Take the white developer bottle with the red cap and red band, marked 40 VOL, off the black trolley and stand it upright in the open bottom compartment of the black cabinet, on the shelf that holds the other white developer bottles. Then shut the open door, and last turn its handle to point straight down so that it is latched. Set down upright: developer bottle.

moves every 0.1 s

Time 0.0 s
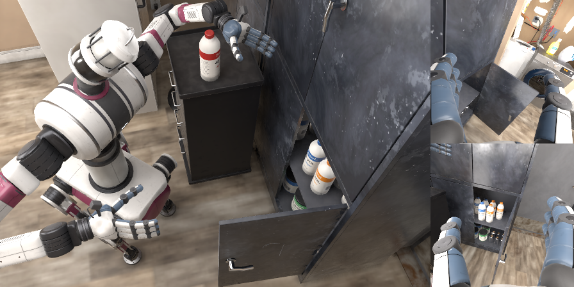C557 R451744358591507541541476412126t500425645i523574647m500574647r477574647e320754326 L532725488558507419424470442126t500576645i523426647m500426647r477426647e448765580

Lt500499500i500501500m500501500r500501500
L496503507502501500500t500497502i500502501m500502501r500502501
L489507519506502500500t500487504i500507502m500507502r500507502
L481510532509502501500t500496502i500502501m500502501r500502501
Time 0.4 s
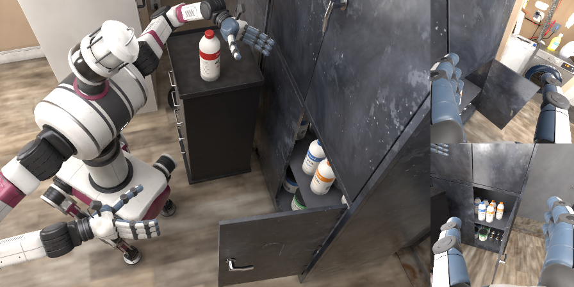C557 R451744358591507541541476412126t500425645i523574647m500574647r477574647e320754326 L529727491558510419423473442126t500572647i523428647m500428647r477428647e446767579

L476512540512503502500t500488503i500506502m500506502r500506502
L473512544514504502500t500480504i500510503m500510503r500510503
L472512545514505502500t500477504i500512503m500512503r500512503e482511497
L472511545514505503500t500510495i500496497m500496497r500496497e486506498
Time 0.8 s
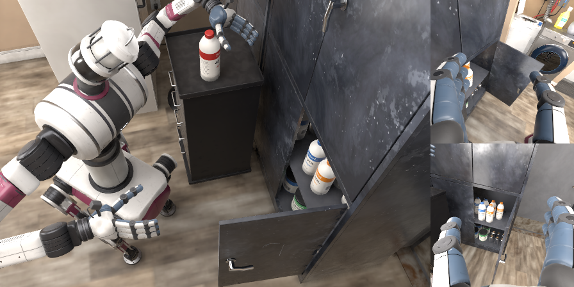C557 R451744358591507541541476412126t500425645i523574647m500574647r477574647e320754326 L517733511553528420421482442095t500552651i523439651m500439651r477439651e436773578

L472511546515505503500t500509497i500495498m500495498r500495498e487500500
L472511546515505503500t500516495i500491497m500491497r500491497e488497501
L472511545515505504500t500510496e490496502
L472510545516505504500
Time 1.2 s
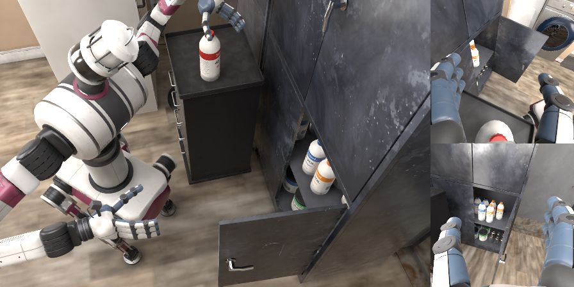C557 R451744358591507541541476412126t500425645i523574647m500574647r477574647e320754326 L505737530546546424417491444120t500568646i523431647m500431647r477431647e430774578

L471511545516505505500i500499499m500499499r500499499
L471512545516505505500
L472513544516506505500e483483504
L475513540515505505500t500501500e473475504
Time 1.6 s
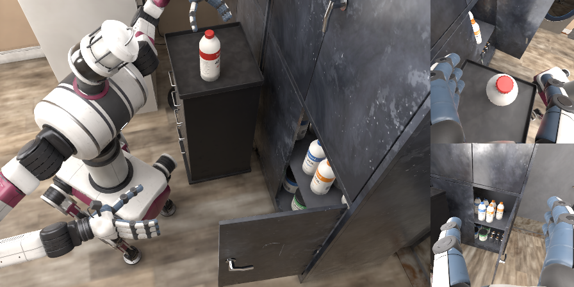C557 R451744358591507541541476412126t500425645i523574647m500574647r477574647e320754326 L492743549537564433414497449123t500571645i523430647m500430647r477430647e424769579

L478513535514504505500e471474503
L483513525511504504500e480483501
L490514515508503503500e485492499
L496511507505501502500e490494499
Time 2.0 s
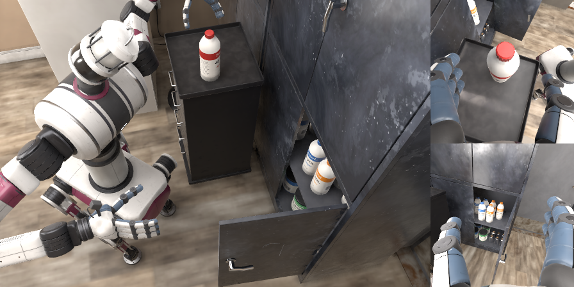C557 R451744358591507541541476412126t500425645i523574647m500574647r477574647e320754326 L486749558531574441412500453124t500572645i523430647m500430647r477430647e414762580

Le494495500
hold
L500501501
hold
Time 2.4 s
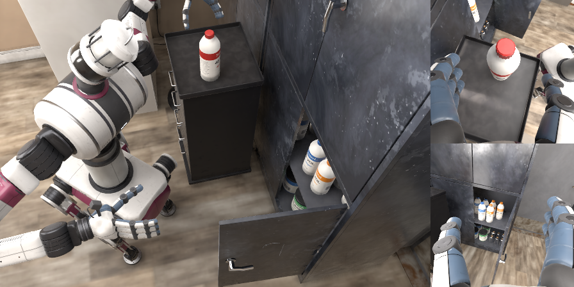C557 R451744358591507541541476412126t500425645i523574647m500574647r477574647e320753326 L486749559531575442412500453124t500572645i523430647m500430647r477430647e413761580

L501503498t500494500i500505500m500505500r500505500
L504514492501501500500
L507528485501502500500i500505500m500505500r500505500
L510537480500503500500t500497500i500504500m500504500r500504500e497521493
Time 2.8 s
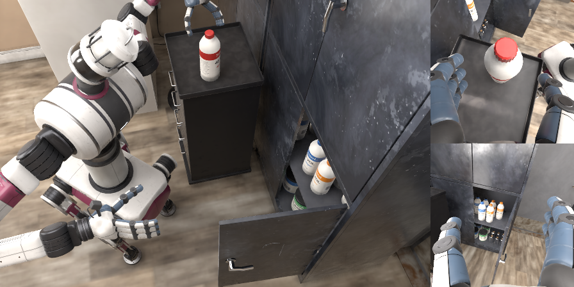C557 R451744358591507541541476412126t500425645i523574647m500574647r477574647e320753326 L488757554529576442411500455113t500566645i523436647m500436647r477436647e412764579

L510539479500503500500t500498500i500504500m500504500r500504500e497524492
L508535482t500497500e496521492
L506529485500501500500t500499500i500501500m500501500r500501500
L504522489t500491502i500505501m500505501r500505501
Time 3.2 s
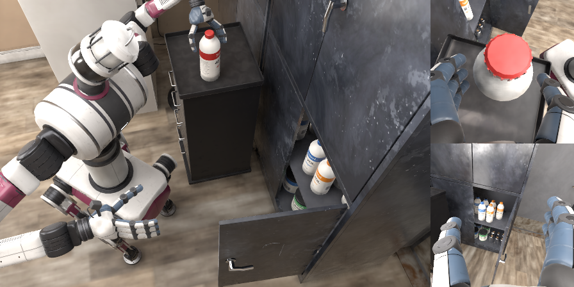C557 R451744358591507541541476412126t500425645i523574647m500574647r477574647e320754326 L491771547528576441410500457107t500564645i523439647m500439647r477439647e411772575

L504515493t500494500i500505500m500505500r500505500e499510496
L502508496t500490500i500511500m500511500r500511500e501509497
L500504498t500492499i500510499m500510499r500510499e503506498
Lt500493499i500511499m500511499r500511499e502503499
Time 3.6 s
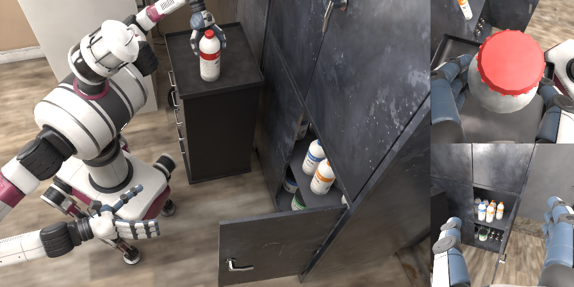C557 R451744358591507541541476412126t500425645i523574647m500574647r477574647e320754326 L492775545528576441410500457086t500554645i523450647m500450647r477450647e411776574

L500500500t500494499i500512500m500512500r500512500
Lt500494499i500512500m500501500r500512500
Lt500502500i500505500r500500501
Lt500496500m500504500r500503500
Lt500483500i500508500m500512500r500510500
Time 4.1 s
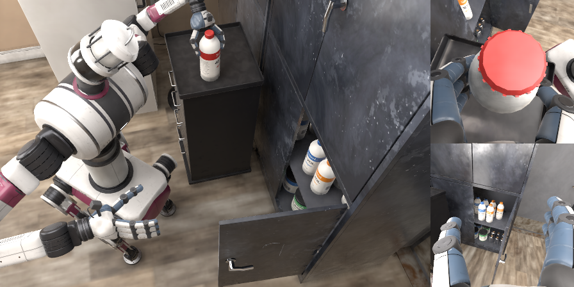C557 R451744358591507541541476412126t500425645i523574647m500574647r477574647e320753326 L492775546528576441410500457080t500551645i523458647m500453646r477455647e411776574

Lt500470497i500515498m500518499r500517498
Lt500468496i500517498m500519499r500518498
Lt500466494i500520497m500522498r500521497
hold
Lr500521497
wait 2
R505502501498499501500 L499494500
